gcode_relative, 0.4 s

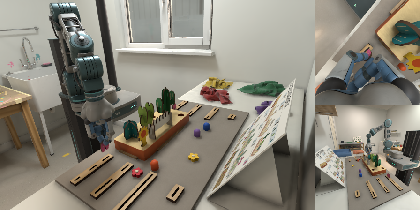R 387 -251 100, 0 0 -100, 100 7 0, 2, tips 0 -9 157, -23 0 96, 0 12 159, 17 0 125. Base. Camera 936 -580 477, -60 70 -39, 77 63 -6

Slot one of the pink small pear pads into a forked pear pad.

G91 G1 X4.2 Y55.2 Z70.4 A0.0 B0.4 C-0.1 S0.0
